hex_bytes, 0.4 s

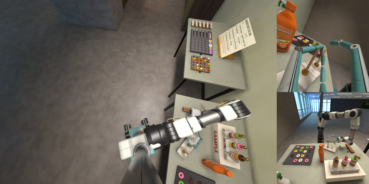R 462 879 -144, -22 -5 -97, -97 2 22, 36, tips 0 -7 199, 29 17 200, -29 17 200. Base. Camera 1038, -1 93 37, 100 1 0

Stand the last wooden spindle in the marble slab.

8CA7CE63A7DB7A9895D5580076680077B7AF7FF8937A4800800800800
